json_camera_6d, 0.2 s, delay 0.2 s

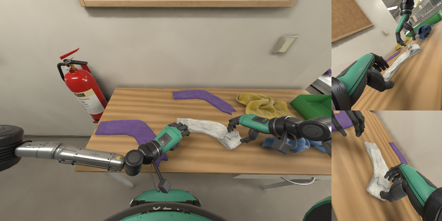R 302 103 470, -1 63 77, -52 -67 53, 42, tips 14 18 124, 21 76 126, 4 76 126, -13 76 122, -28 78 109. L 69 121 468, 46 23 86, -59 80 11, 44, tips 15 -17 125, 21 -76 125, 4 -76 125, -13 -76 121, -28 -79 109. Base. Head 0 43. Camera 1316, 0 -66 -75
{"right": {"position": [0.302, 0.103, 0.470], "rotation": [-0.853, 0.396, -0.340, -0.521, -0.665, 0.534], "gripper": 0.042, "thumb": [0.014, 0.018, 0.124], "index": [0.021, 0.076, 0.126], "middle": [0.004, 0.076, 0.126], "ring": [-0.013, 0.076, 0.122], "little": [-0.028, 0.078, 0.109]}, "left": {"position": [0.069, 0.121, 0.468], "rotation": [0.662, 0.556, -0.503, -0.590, 0.800, 0.108], "gripper": 0.044, "thumb": [0.015, -0.017, 0.125], "index": [0.021, -0.076, 0.125], "middle": [0.004, -0.076, 0.125], "ring": [-0.013, -0.076, 0.121], "little": [-0.028, -0.079, 0.109]}, "base": [0.000, 0.000, 0.000], "head": [-0.001, 0.751]}

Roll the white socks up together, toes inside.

{"right": {"position": [0.308, 0.120, 0.473], "rotation": [-0.858, 0.393, -0.330, -0.508, -0.739, 0.443], "gripper": 0.044, "thumb": [0.015, 0.018, 0.124], "index": [0.021, 0.076, 0.126], "middle": [0.004, 0.076, 0.126], "ring": [-0.013, 0.077, 0.122], "little": [-0.028, 0.078, 0.109]}, "left": {"position": [0.069, 0.121, 0.468], "rotation": [0.662, 0.556, -0.502, -0.590, 0.800, 0.108], "gripper": 0.044, "thumb": [0.015, -0.017, 0.125], "index": [0.020, -0.076, 0.125], "middle": [0.004, -0.076, 0.126], "ring": [-0.013, -0.076, 0.121], "little": [-0.028, -0.078, 0.109]}, "base": [0.000, 0.000, 0.000], "head": [-0.001, 0.751]}
